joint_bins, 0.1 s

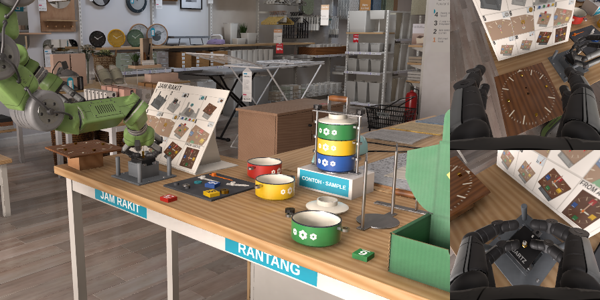R joints 3 -20 49 61 50 -61 59, 596 -113 78, 63 41 -66, 54 -84 0, 15, tips 18 -16 131, 18 16 131, -18 15 130, -18 -16 130. L joints 11 -31 71 66 62 -86 66, 577 152 210, 61 -46 -64, -60 -80 0, 126, tips 18 74 147, 18 -74 147, -18 -74 147, -18 74 147. Torso joints 779. Base. Camera -681 -1259 462, 82 53 -22, 55 -84 0

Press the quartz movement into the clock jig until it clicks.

128 125 132 132 127 124 133 31 128 128 128 128 128 128 128 128 128 128 128 128 128 127 128 129 128 128 128 255 128 128 128 128 128 128 128 128 128 128 128 128 128 128 128 128
